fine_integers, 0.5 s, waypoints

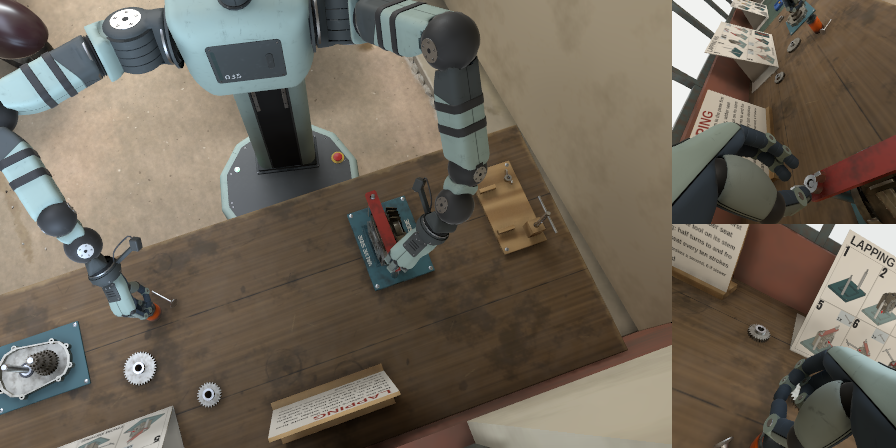R 537 -284 114, 0 37 -93, 100 -2 -1, 0, tips 14 33 90, 17 42 91, 6 37 57, -8 35 51. L 519 262 176, -1 0 -100, -55 84 0, 17, tips 13 -25 104, 20 -56 105, 5 -53 104, -8 -34 51. Base. Camera 802 117 1335, -31 2 -95, 12 99 -2
53673,-28418,11360,-20312,-19919,-3828,0,1422,3285,8996,1710,4205,9053,572,3724,5726,-822,3509,5068,51860,26217,17642,8960,-30037,20,1714,1314,-2488,10395,1975,-5618,10517,531,-5306,10426,-830,-3371,5136,0,0,0

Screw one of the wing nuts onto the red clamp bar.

53760,-28462,11270,-20306,-19911,-3822,0,1483,3564,8861,1718,4030,8955,570,3723,5737,-819,3507,5077,51795,26066,17617,24003,-20141,-181,2248,1318,-2202,10394,1975,-5708,10524,531,-5731,10504,-831,-3378,5486,9,-4,3
